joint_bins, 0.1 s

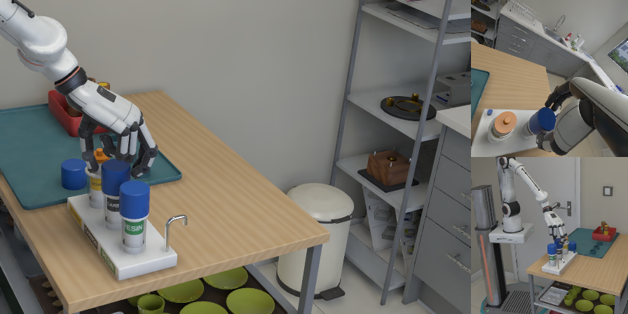R joints 28 -3 135 -49 19 54, 478 -252 177, 1 -1 -100, 68 -74 1, 67, tips 21 22 176, 34 110 178, 9 111 177, -14 57 94, -30 55 84. Torso joints 556. Base. Camera -385 -1318 915, 67 58 -46, 68 -73 8

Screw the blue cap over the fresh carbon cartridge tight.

128 128 128 127 128 129 120 128 130 128 128 126 128 128 126 128 128 128 128 128 128 128 128 128 128 128
